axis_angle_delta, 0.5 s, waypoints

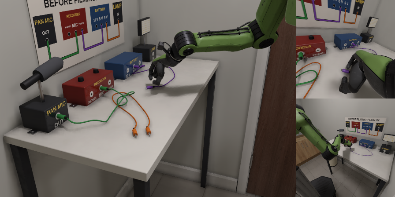R 424 -421 36, 38 9 -92, 26 -97 1, 18, tips 17 24 106, 17 70 107, 7 43 74, -10 40 66. Base. Camera 451 581 419, -1 -91 -41, -100 2 -2

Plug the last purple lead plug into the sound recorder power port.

position: 0.4 -1.6 -1.4; rotation: 0.19 -0.90 0.39 4.6; gripper: 0.0; thumb: 0.1 1.2 0.0; index: 0.1 -0.9 0.0; middle: 0.0 0.0 0.0; ring: 0.0 0.0 0.0
base: 0.0 0.0 0.0
